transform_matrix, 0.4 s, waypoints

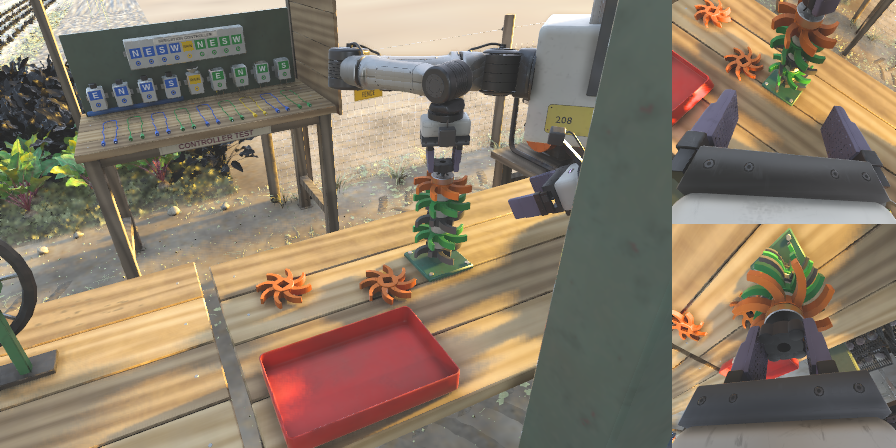R 376 -270 1059, 0 0 -100, -40 92 0, 41. L 443 -85 1050, -17 -85 -50, -98 20 0, 94. Base. Camera 1286 -17 1491, -74 -43 -52, -46 88 -7
right matrix: -0.917 -0.399 0.000 0.376 -0.399 0.917 0.003 -0.270 -0.001 0.003 -1.000 1.059; gripper: 0.041
left matrix: -0.100 -0.980 -0.171 0.443 -0.489 0.198 -0.849 -0.085 0.866 -0.002 -0.500 1.050; gripper: 0.094
base: 0.000 0.000 0.000

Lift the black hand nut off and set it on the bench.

right matrix: -0.917 -0.398 -0.001 0.376 -0.398 0.917 0.002 -0.270 0.000 0.002 -1.000 1.059; gripper: 0.031
left matrix: -0.100 -0.980 -0.171 0.443 -0.490 0.198 -0.849 -0.085 0.866 -0.001 -0.500 1.050; gripper: 0.048
